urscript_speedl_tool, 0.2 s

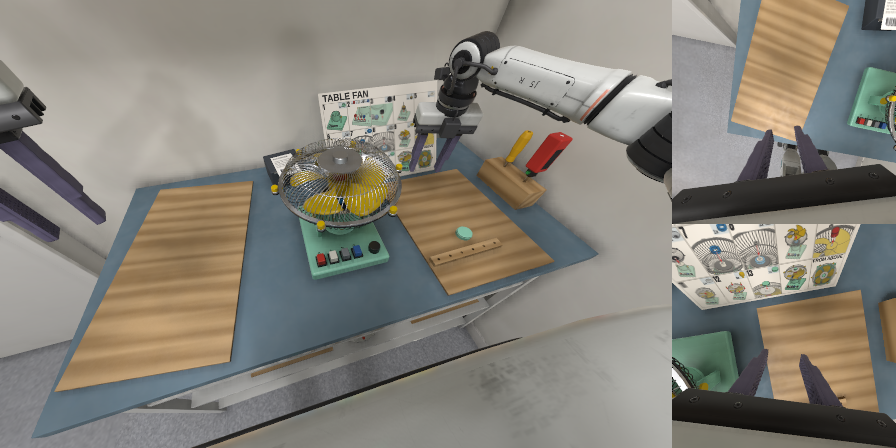R 245 367 519, 1 99 15, 100 0 -4, 58. L -344 220 191, 0 100 0, 81 0 58, 39. Base. Head -15 50. Camera 533, 0 76 65, 100 0 0

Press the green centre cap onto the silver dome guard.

speedl(in_tool([-0.156, 0.210, 0.138, 0.03, -0.22, -0.23]), a=5) # right
rq_move(140) # right
speedl(in_tool([0.000, 0.000, 0.000, 0.00, 0.00, 0.00]), a=5) # left
rq_move(178) # left
set_base([0.000, 0.000, 0.00])
set_head([0.00, 0.00])
